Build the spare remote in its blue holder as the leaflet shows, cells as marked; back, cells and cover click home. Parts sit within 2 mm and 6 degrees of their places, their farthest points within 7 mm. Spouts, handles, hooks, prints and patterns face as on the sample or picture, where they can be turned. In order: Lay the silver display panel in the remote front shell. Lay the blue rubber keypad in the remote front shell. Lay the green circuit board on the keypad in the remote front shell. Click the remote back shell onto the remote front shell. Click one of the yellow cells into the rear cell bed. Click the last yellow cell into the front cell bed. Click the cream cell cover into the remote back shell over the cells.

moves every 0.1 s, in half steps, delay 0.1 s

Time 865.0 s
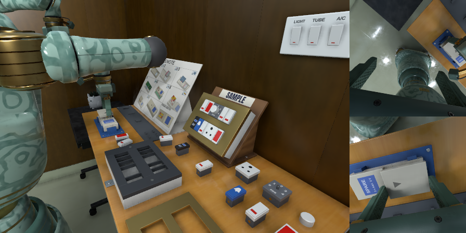C523 R421579442500600500450500587075e478513400 L374525460499600500587501450110e302471469

R498512499497500498500
R498512499495500496500
R500510500
R500506500497500498500
R500504500498500499510
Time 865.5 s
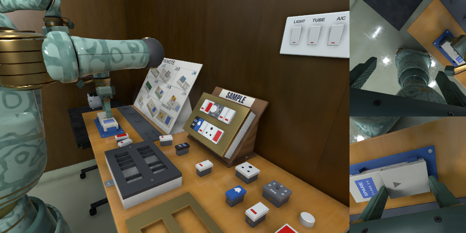C523 R421582443502600496450504587075e476514402 L373525460500600500587501450110e302471469

R498502499500500500506
R500500497
hold
hold
hold
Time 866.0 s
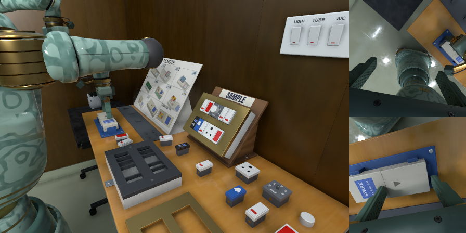C523 R421582442503600496450505587081e476514402 L373525460499600500587501450110e302471469

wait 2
R500492500500500500500
R498484499
R491486496504500501500
R484494491510500503500
R489498492
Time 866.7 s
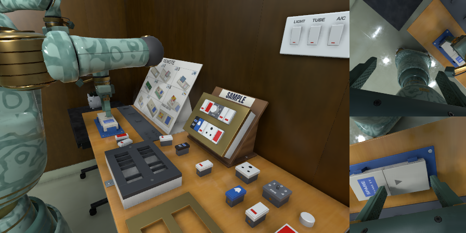C523 R420580442503600497450504587081e476512402 L373525460499600500587501450110e302471469

R495498496
hold
R498500499500500500460
R498500499500500500460
R498500499500500500460
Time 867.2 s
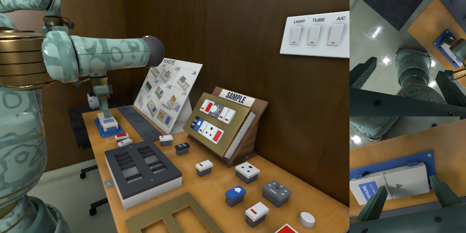C523 R418580441502600500450501587066e477513401 L373525460500600500587500450110e302471469

R500498500500500500460
hold
hold
hold
R498504499
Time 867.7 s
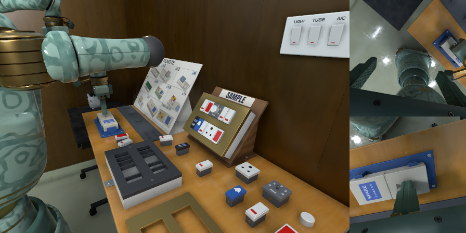C523 R418580441502600500450501587000e477513402 L373525460499600500587501450110e302471469

R498508499
R501510498
R501512498
R500514500
R500518500
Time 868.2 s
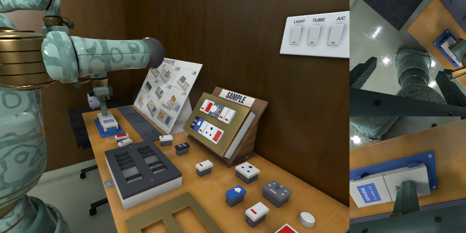C523 R418582441501600500450500587000e477514401 L373525460500600500587501450110e302470469

R501522498
R501526498
hold
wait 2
R500516500
R501506498
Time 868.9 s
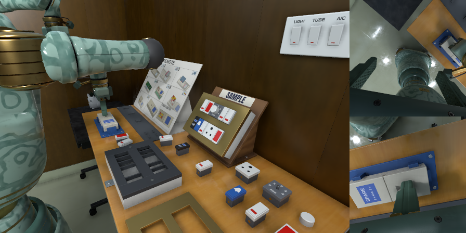C523 R418582441501600500450500587000e477514401 L373525460500600500587501450110e302471469

R499484494
R498458489500500500540
R494434478500500500540
R491426468500500500540
R490428463500500500540
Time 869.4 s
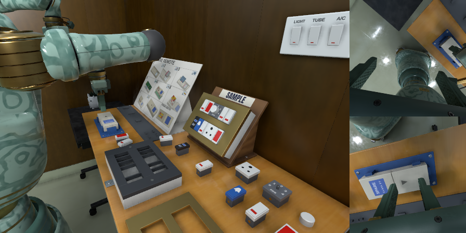C523 R418574439501600500450501587039e477508401 L373525460500600500587501450110e302471469

R492434464500500500540
R493452472500500500532
R494470481
R497486490
hold
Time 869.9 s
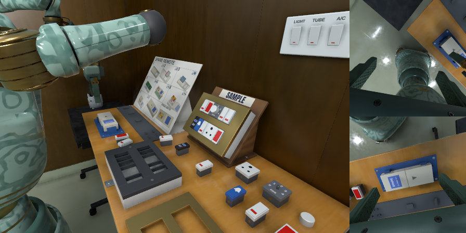C523 R416559431501600501450500587110e478496397 L373525460500600500587500450110e302470469

hold
hold
hold
hold
hold
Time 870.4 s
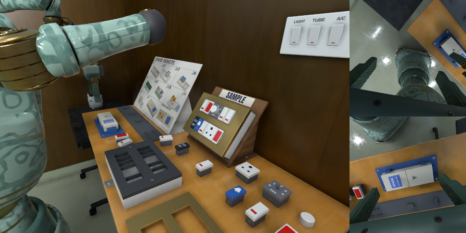C523 R416559431501600500450500587110e478495397 L373525460500600500587501450110e302470469

hold
hold
hold
hold
hold
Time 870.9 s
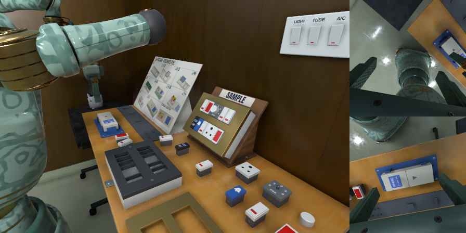C523 R416559431501600500450500587110e478495397 L373525460499600500587501450110e302470469

done
